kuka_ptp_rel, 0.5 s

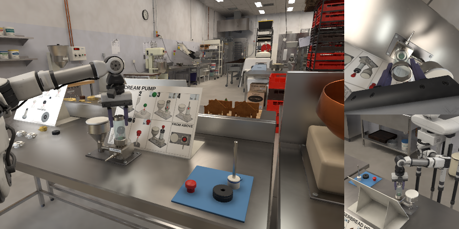R joints -75 103 78 96 75 100 99, 701 217 148, 0 0 -100, -84 54 0, 45. Torso joints 631. Camera 219 -473 405, 73 63 -27, 65 -76 -3

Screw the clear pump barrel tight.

PTP_REL {A1 -0.09, A2 0.24, A3 0.21, A4 0.14, A5 -0.15, A6 -0.29, A7 36.13}
GRIP(59.8)
